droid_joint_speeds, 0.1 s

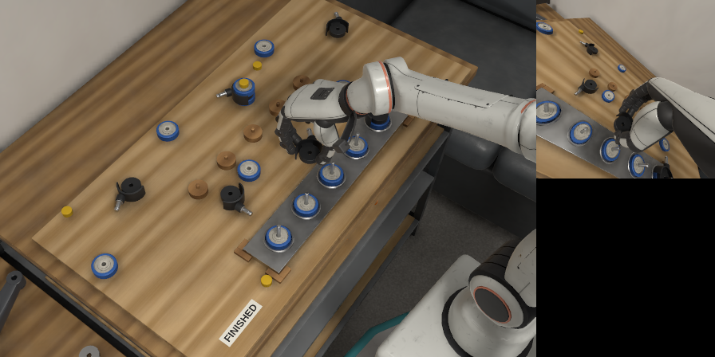R joints 6 -14 130 8 33 -35, 526 -2 116, 1 -3 -100, 99 15 1, 43, tips 21 34 177, 34 97 178, 9 99 178, -14 60 80, -31 59 72. Torso joints 379. Base. Camera 5 650 1190, 40 -41 -82, -72 -69 -1

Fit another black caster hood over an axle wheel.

[-0.27, -0.01, -0.04, 0.54, 0.50, -1.38, 0.80, 0.000, 0.000, 0.000, 0.000, 0.000, 0.000, 0.000, 0.000, 0.000, 0.000, 0.000, 0.000, 0.000, 0.000, 0.000, 0.000, 0.000, 0.000, 0.00]
